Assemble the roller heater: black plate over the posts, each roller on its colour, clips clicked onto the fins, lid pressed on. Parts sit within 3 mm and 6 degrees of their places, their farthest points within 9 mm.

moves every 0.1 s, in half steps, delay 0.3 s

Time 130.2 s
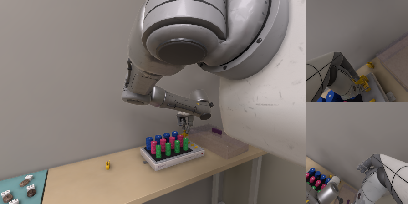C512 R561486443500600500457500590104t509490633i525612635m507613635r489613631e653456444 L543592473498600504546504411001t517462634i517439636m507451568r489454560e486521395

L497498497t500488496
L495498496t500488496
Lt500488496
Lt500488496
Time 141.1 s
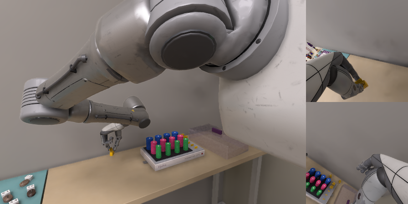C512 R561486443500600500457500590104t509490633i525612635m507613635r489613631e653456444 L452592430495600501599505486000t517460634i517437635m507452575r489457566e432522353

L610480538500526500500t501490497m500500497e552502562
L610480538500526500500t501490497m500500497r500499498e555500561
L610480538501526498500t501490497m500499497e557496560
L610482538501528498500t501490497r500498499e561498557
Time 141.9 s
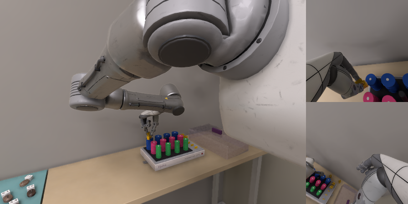C512 R561486443500600500457500590104t509490633i525612635m507613635r489613631e653456444 L496582447496600502586505450000t517460634i517437635m507451568r489454561e452521377

L610480538502526501500e574488545
L608484538503528499500e574488541
L604498536501530498500e571492533
L597518533501532498500e567500525
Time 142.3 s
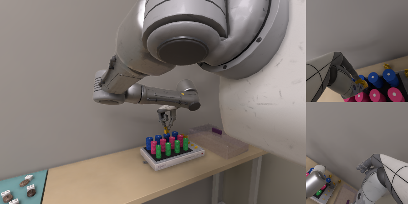C512 R561486443500600500457500590104t509490633i525612635m507613635r489613631e653456444 L518578455496600502575504435000t517460634i517437635m507451567r489453560e466518388

L574550526501532498500e551514512
L546570514503530499500
L518566503503522497500
L503544499503514497500
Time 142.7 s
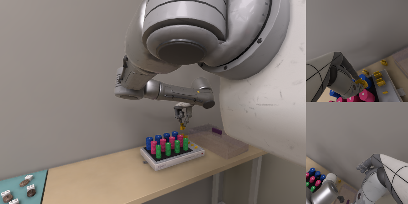C512 R562486443500600500457500590104t509490633i525612635m507613635r489613631e653456444 L540578463497600502560504420000t517460634i517437635m507451567r489453560e481517396

L497522497
hold
L499500497
L499498497500500500500
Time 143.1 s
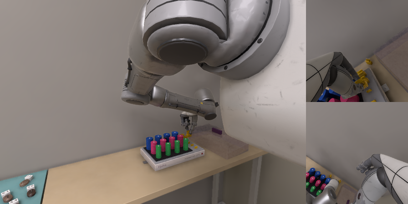C512 R561486443500600500457500590104t509490633i525612635m507613635r489613631e652456444 L546591466498600504547504412000t517460634i517437635m507451567r489453560e485522395

L497500497
L497508497503500499500
L498518495504498500500
L498526495504498500500
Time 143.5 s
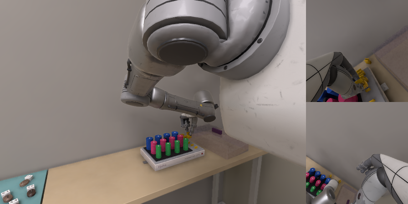C512 R562486443500600500457500590104t509490633i525612635m507613635r489613631e653456444 L546592466498600504546505411000t517460634i517437635m507451567r489453560e485522395

L500528496
L499526497
L499518497e509506499
L499508497
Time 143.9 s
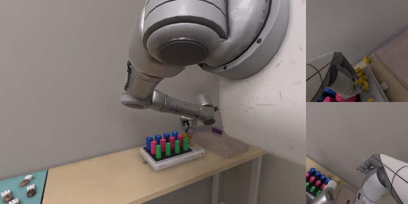C512 R561486443500600500457500590104t509490633i525612635m507613635r489613631e653456444 L546595466498600506547506412000t517460634i517437635m507451567r489453560e485525394

L499500497
hold
hold
hold
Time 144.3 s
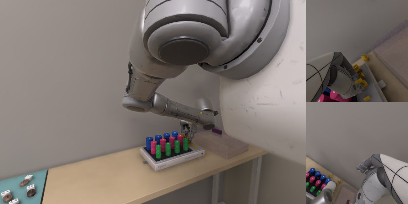C512 R561486443500600500457500590104t509490633i525612635m507613635r489613631e653456444 L546599466498600506547506412000t517460634i517437635m507451567r489453560e486527393

L499498497
hold
L497498497
hold
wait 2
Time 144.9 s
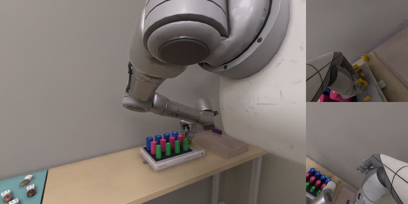C512 R561486443500600500457500590104t509490633i525612635m507613635r489613631e653456444 L546600466498600506547506412000t517460634i517437635m507451567r489453560e486527393

L499512497t503481493i503518494m500500501r500500501
L499524497t504471487i505527487
L500534496t504470486i505529486
L497542497t504470486i505529486
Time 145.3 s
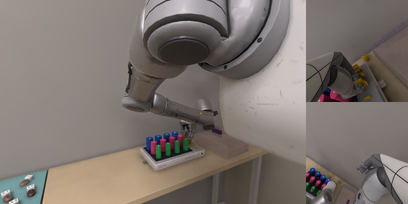C512 R561486443500600500457500590104t509490633i525612635m507613635r489613631e653456444 L546600465498600506547506412000t517460634i517437635m507451567r489453560e486527393

L497544497t503471486r500500499
L497540497t503471487
L496526498t503471487m500500499e504506500
L496512498t503471487e499498502
